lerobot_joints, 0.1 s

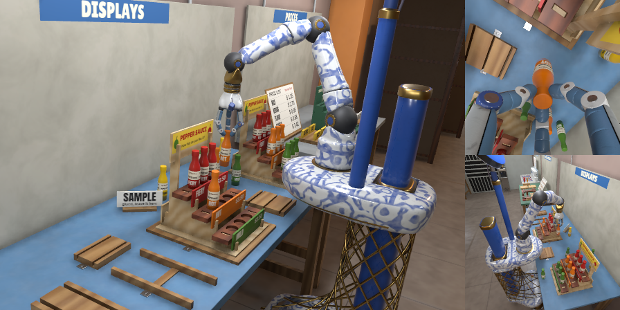R joints 30 26 67 112 -28 60 48, 426 160 286, 1 0 -100, 100 2 1, 18, tips 0 -17 146, 15 9 146, -15 8 146. Torso joints 593. Base. Camera -299 1527 715, 43 -84 -32, -87 -48 9
{"j1.pos": 30.4, "j2.pos": 25.9, "j3.pos": 66.9, "j4.pos": 112.1, "j5.pos": -28.1, "j6.pos": 59.8, "j7.pos": 48.0, "grip.pos": 13, "thumb_x.pos": 0.0, "thumb_y.pos": -16.6, "thumb_z.pos": 146.5, "index_x.pos": 14.9, "index_y.pos": 8.7, "index_z.pos": 146.2, "middle_x.pos": -15.1, "middle_y.pos": 8.3, "middle_z.pos": 146.2, "t1.pos": 593.0, "forward.pos": 0.0, "left.pos": 0.0, "turn_left.pos": 0.0}

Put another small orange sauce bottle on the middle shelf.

{"j1.pos": 29.8, "j2.pos": 20.9, "j3.pos": 72.2, "j4.pos": 113.3, "j5.pos": -22.5, "j6.pos": 61.9, "j7.pos": 51.2, "grip.pos": 2, "thumb_x.pos": 0.0, "thumb_y.pos": -4.0, "thumb_z.pos": 140.5, "index_x.pos": -0.4, "index_y.pos": -1.0, "index_z.pos": 137.1, "middle_x.pos": 0.0, "middle_y.pos": -0.2, "middle_z.pos": 137.8, "t1.pos": 592.5, "forward.pos": 0.1, "left.pos": -0.2, "turn_left.pos": 0.0}
